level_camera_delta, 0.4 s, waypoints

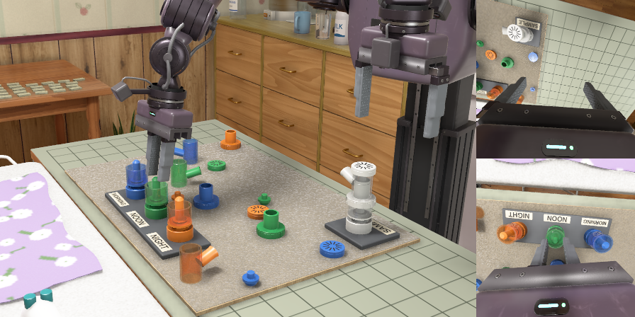R -141 410 1036, -13 99 -11, -64 0 77, 28. L 221 247 834, 0 100 0, 61 0 -79, 110. Base. Camera 1371, 0 35 94, 100 -1 0

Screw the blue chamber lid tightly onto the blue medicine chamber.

R548502537508490492515 L500500501 B499500500
